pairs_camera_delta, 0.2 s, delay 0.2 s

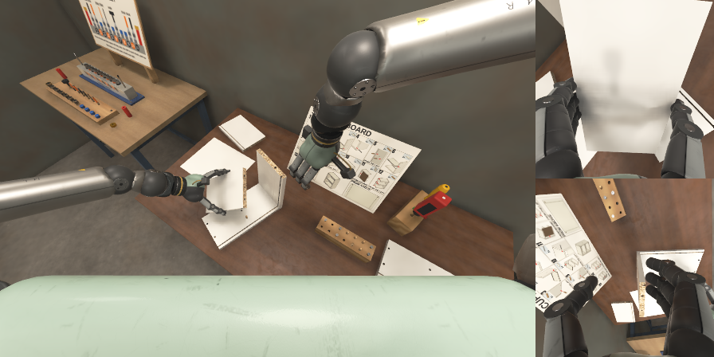R 125 -20 537, 3 45 89, -80 55 -25, 70, tips 0 -50 146, 23 39 147, 0 38 147, -23 39 147. L -165 47 713, 69 15 71, 3 97 -23, 126, tips 0 77 144, 23 -71 146, 0 -70 146, -23 -70 146. Base. Head 0 57. Camera 774, 0 -54 -84

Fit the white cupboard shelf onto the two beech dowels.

R: position x=-93 y=+15 z=-34 rotation rx=-3.2 ry=+4.2 rz=+11.1 grip=-22 thumb thumb_x=+0 thumb_y=+14 thumb_z=+0 index index_x=+0 index_y=-10 index_z=+0 middle middle_x=+0 middle_y=-10 middle_z=+0 ring ring_x=+0 ring_y=-11 ring_z=+0 | L: position x=+81 y=+9 z=-44 rotation rx=-4.3 ry=+21.3 rz=-23.0 grip=-11 thumb thumb_x=+0 thumb_y=-55 thumb_z=+7 index index_x=+0 index_y=+24 index_z=+4 middle middle_x=+0 middle_y=+29 middle_z=+5 ring ring_x=+0 ring_y=+29 ring_z=+4 | base forward=+0 left=+0 turn_left=+0.0
